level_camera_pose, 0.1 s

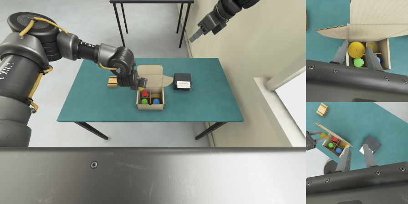R 186 291 494, -35 87 35, 70 -1 71, 30. L -76 533 433, 13 83 55, 97 1 -25, 43. Base. Head 0 60. Camera 716, 0 87 50, 100 0 0
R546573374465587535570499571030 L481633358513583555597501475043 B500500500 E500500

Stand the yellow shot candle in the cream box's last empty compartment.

L494637360522583552592500461034
